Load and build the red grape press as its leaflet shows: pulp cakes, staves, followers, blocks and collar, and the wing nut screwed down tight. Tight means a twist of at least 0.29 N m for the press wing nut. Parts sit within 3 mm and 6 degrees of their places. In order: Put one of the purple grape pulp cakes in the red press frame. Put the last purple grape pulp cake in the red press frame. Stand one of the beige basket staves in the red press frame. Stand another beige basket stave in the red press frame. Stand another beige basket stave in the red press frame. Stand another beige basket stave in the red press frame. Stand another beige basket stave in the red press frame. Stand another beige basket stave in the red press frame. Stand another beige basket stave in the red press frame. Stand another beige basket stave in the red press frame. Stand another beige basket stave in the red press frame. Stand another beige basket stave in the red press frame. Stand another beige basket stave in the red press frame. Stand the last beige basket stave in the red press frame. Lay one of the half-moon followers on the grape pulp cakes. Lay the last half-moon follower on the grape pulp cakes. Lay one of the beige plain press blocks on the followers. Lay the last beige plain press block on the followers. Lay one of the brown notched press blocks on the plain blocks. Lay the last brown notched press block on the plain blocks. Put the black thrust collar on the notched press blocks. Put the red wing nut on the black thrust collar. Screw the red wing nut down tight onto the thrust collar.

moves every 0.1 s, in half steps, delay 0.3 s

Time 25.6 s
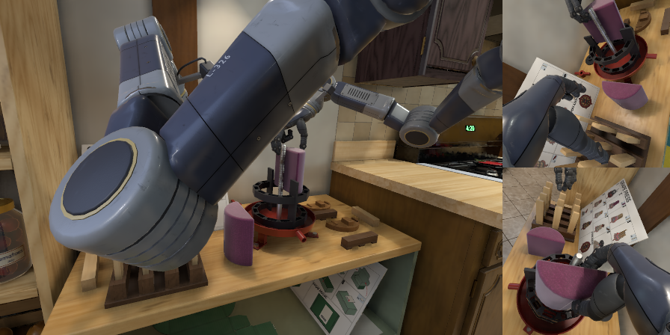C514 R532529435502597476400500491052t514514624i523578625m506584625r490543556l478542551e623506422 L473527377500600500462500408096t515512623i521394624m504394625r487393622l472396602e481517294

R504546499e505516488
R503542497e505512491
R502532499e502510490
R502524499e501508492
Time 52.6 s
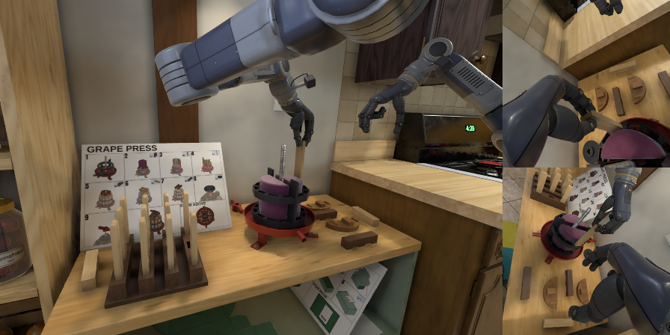C514 R597509430500600500401500513069t515504624i524589626m506588625r490540566l479539559e673508400 L541522438502600501422502437007t516465624i523443626m507443625r490457556l478459551e472485363

L499552496
L499548496e505520493
L499538498
L499530498
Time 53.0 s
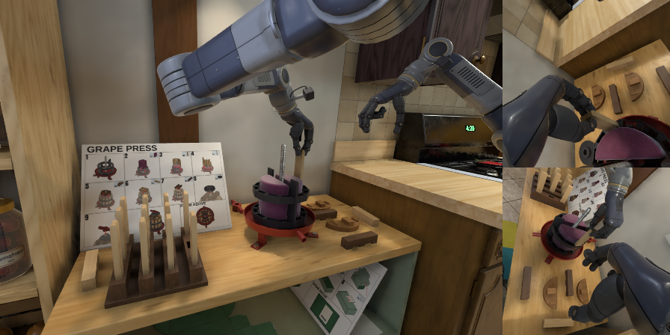C514 R597509430500600500401500513069t515504624i524589626m506588625r490540566l479539559e673508400 L541532438501600501421502439007t516465624i523443626m507443625r490457556l478459551e474492361

L500530497
L500530497
L500524497
L500518497
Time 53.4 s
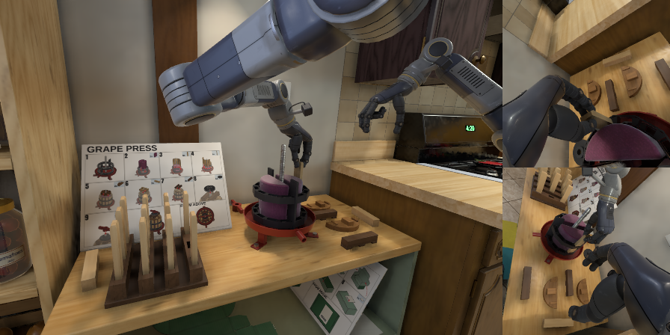C514 R598509430500600500401500513069t515504624i524589626m506588625r490540566l479539559e672508400 L541541438501600501421502439007t516465624i523443626m507443625r490457556l478459551e475495360

L500510497
L500502497
Lt502482493i499510496
hold
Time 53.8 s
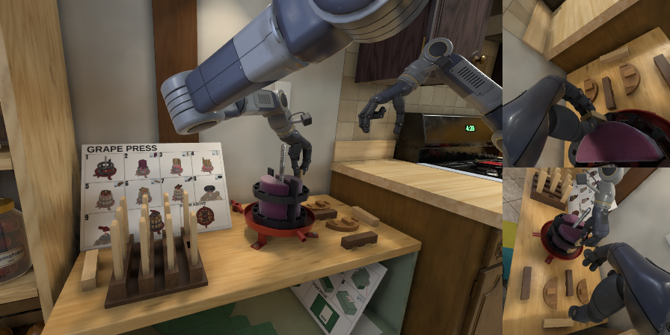C514 R597509430500600500401500513069t515504624i524589626m506588625r490540566l479539559e672508400 L541546438501600501421502439007t516465624i523443626m507443625r490457556l478459551e475497359

Lt502486495i499507497m499506497
Lt501495499i499502499m500502499
L500498497t500501500i499499500m500499500
Lt500502500i499498500m500498500
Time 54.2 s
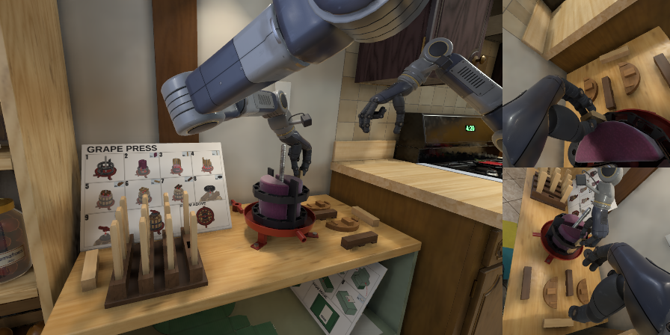C514 R597509430500600500401500513069t515504624i524589626m506588625r490540566l479539559e672508400 L541546438501600501421502439007t516465624i524443626m507442625r490457556l478459551e475497359

Lt500503500i499497500m500497500
Lt500504500i499496500m500496500
L500496497t500509500i500491500m500492500r500500503l500501502
L500476497t500510500i500493500r500501504l501502505
L496450498t500505500r500502507l500501504e491472508
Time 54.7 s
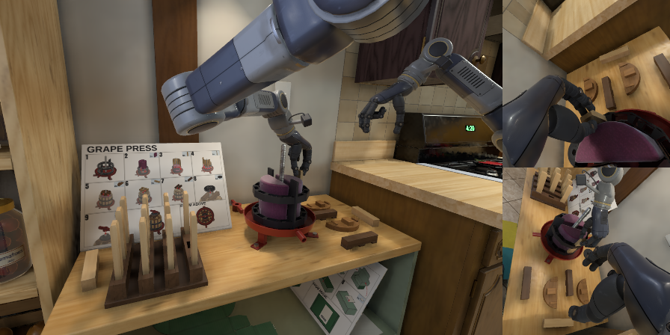C514 R598509430500600500401500513069t515504624i524589626m506588625r490540566l479539559e672508400 L541546438501600501421502439012t515467624i523440626m507440626r490457556l478459551e475497359

L483426498500502500500t500501500m500499500r500501504e484460506
L467416498t500498500i501500500r500499503l500500502e481458502
L442430501500504500500r500500502e480468491
L416454502500508500500r500500502e480480482
